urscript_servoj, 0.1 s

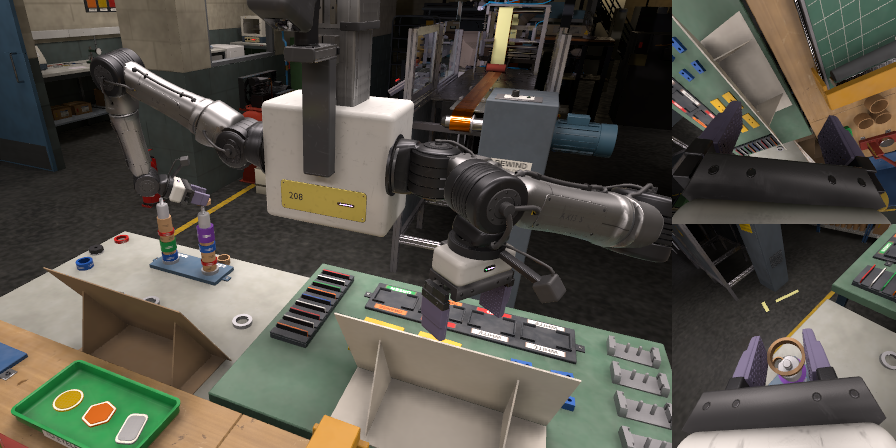R joints -5 117 -96 116 133 -57 -9, -128 -515 294, -67 60 -44, 66 75 0, 44. L joints 93 70 -74 118 100 -106 101, 420 360 485, 0 0 -100, 78 -62 0, 94. Torso joints 469. Base. Camera 956 390 865, -83 -34 -44, -39 92 2
servoj([-0.0903, 2.0421, -1.6761, 2.0261, 2.3284, -0.9922, -0.1605]) # right
rq_move(135) # right
servoj([1.6237, 1.2272, -1.2953, 2.0621, 1.7442, -1.8461, 1.7625]) # left
rq_move(0) # left
set_torso([0.469])
set_base([0.000, 0.000, 0.0000])

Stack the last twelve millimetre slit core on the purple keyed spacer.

servoj([-0.0892, 2.0312, -1.6712, 2.0079, 2.3298, -0.9998, -0.1605]) # right
rq_move(161) # right
